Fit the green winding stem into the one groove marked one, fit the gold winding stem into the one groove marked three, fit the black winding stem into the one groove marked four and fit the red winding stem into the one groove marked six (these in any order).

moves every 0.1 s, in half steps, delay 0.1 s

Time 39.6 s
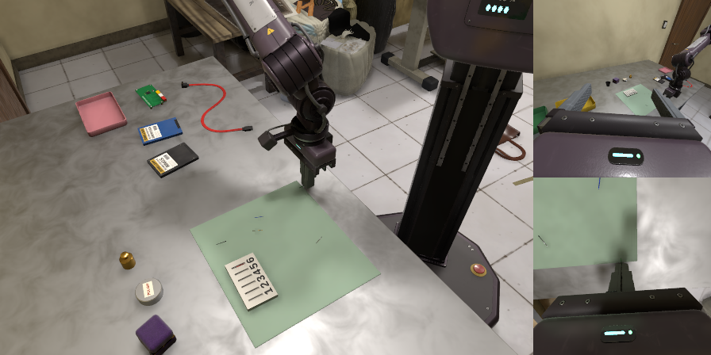C545 R514654395500600500450500587000e474553450 L578577305403518514514498599110e704576344

R468480483
R468488483
R476494485
R488496494
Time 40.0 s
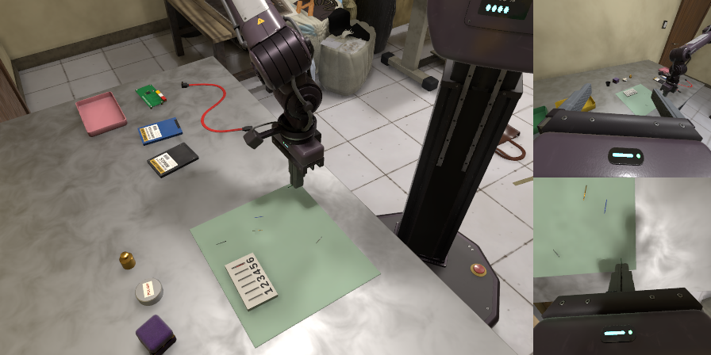C545 R507651392500600501450499587000e475552450 L578577305403518514514498599110e704576344

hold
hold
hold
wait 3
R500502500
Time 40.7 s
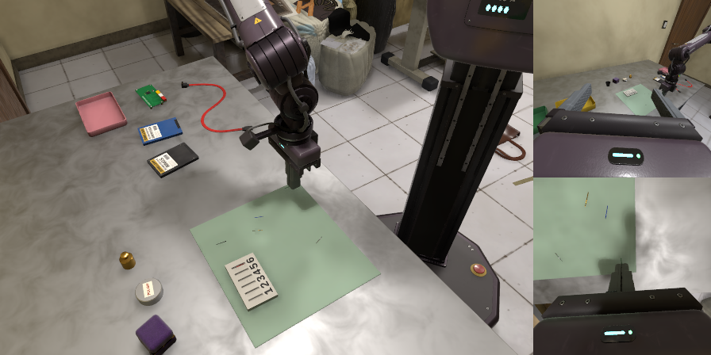C545 R507650392500600501450499587000e475552451 L578577305403518514514498599110e704576344

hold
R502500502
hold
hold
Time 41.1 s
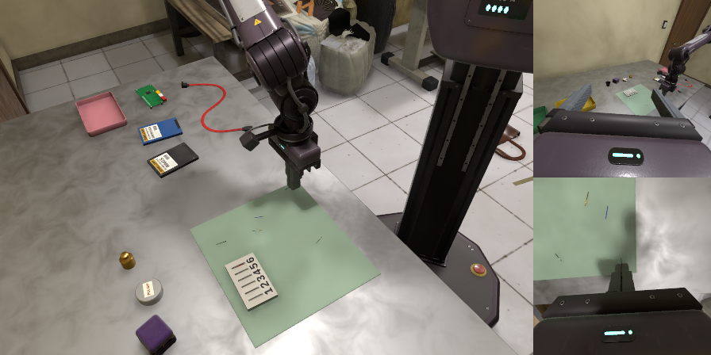C545 R507651391500600501450499587000e474552450 L578577305403518514514498599110e705576344

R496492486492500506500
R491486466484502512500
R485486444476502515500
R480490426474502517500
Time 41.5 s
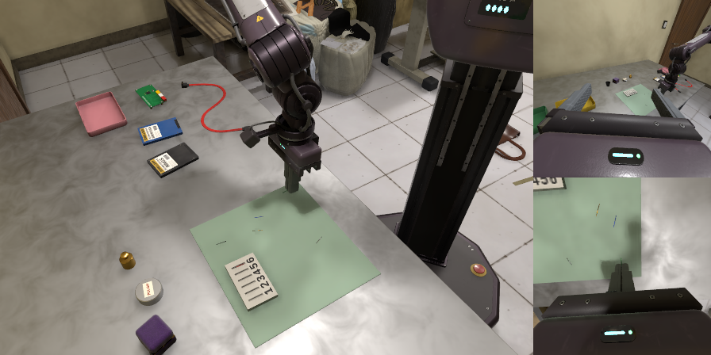C545 R504649382490599487451507587000e474552450 L578577305403518514514498599110e705576344

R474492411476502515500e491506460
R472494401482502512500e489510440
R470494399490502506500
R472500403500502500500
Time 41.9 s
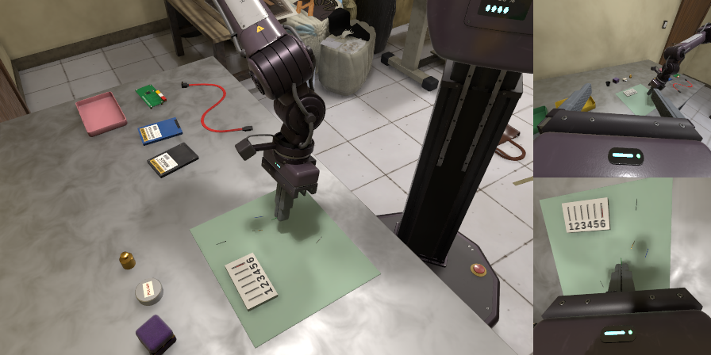C545 R497648360484596477452512587000e473554438 L578577305403518514514498599110e704577344

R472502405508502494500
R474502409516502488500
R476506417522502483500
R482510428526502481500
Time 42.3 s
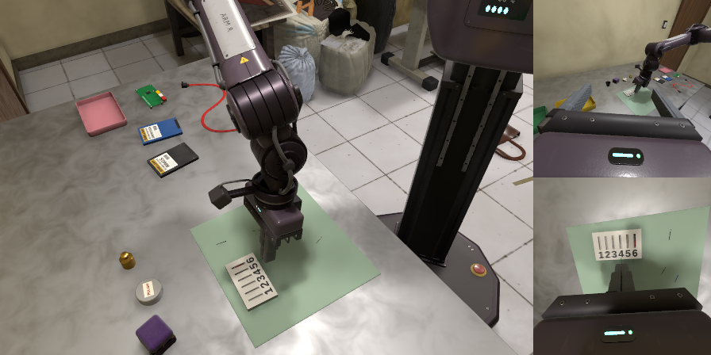C545 R491650341494599491454505589000e474558417 L578577305403518514514498599110e705577344

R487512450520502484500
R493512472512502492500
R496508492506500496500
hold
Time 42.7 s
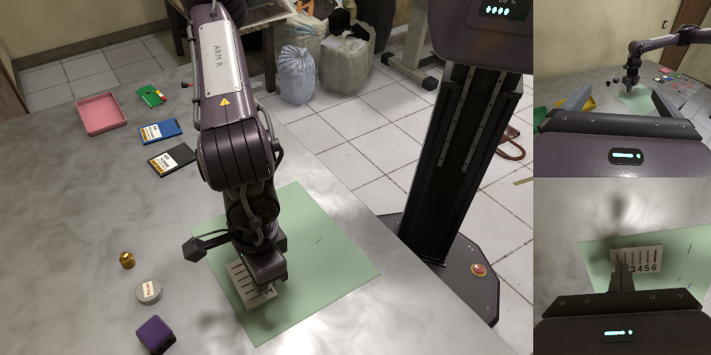C545 R490652335500600500454500589000e478560404 L578577305403518514514498599110e705576345

hold
hold
R502504496
R504508492
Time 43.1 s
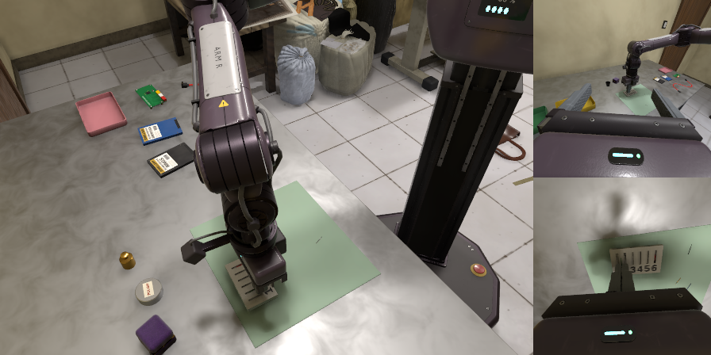C545 R490652334500600500454500589000e479560403 L578577305403518514514498599110e705576345

R504508494500500502500
R502508498
R502506502
hold
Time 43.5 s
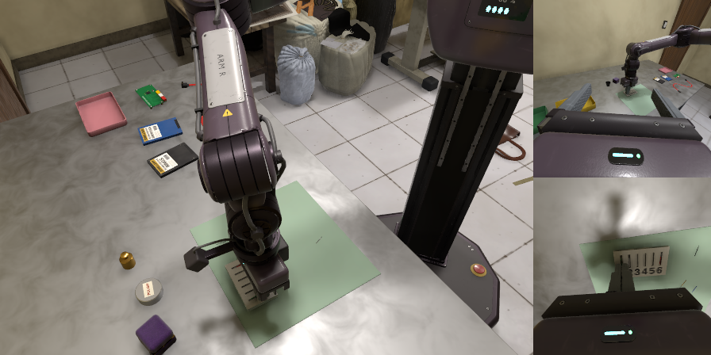C545 R490654333500600500454500589000e479561402 L578577305403518514514498599110e705577345

R500500502
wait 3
R502498502500500500509
hold
hold
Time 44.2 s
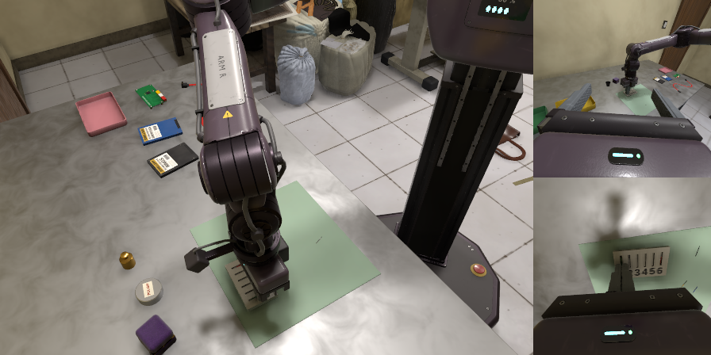C545 R490654333500600500454500589000e479561402 L578577305403518514514498599110e705576345

hold
hold
hold
hold
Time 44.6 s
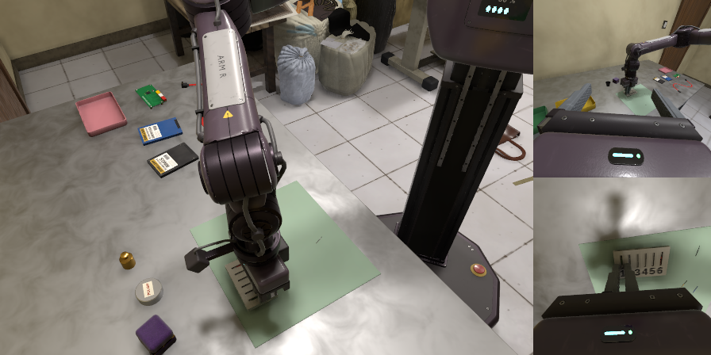C545 R490654333500600500454500589009e479561401 L578577305403518514514498599110e705576345

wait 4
R500498504
hold
R500498502
hold
hold
R500492502
